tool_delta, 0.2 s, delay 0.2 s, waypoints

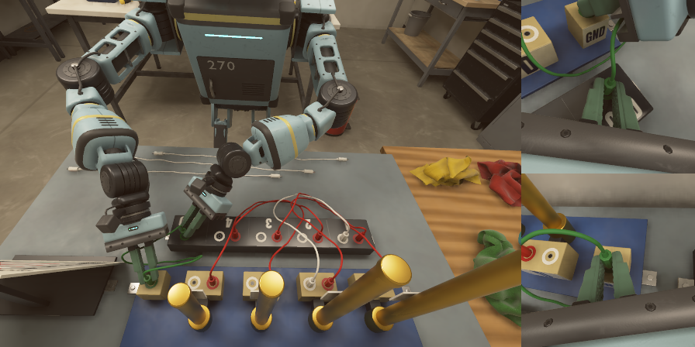R -210 520 150, 26 64 -73, -94 0 -33, 12. L -156 532 262, -54 65 -54, -71 1 71, 12. Base. Camera 593, 4 76 64, 100 -5 0

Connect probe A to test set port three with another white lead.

R500500489499500500508 L500500489500500501508 B500500500
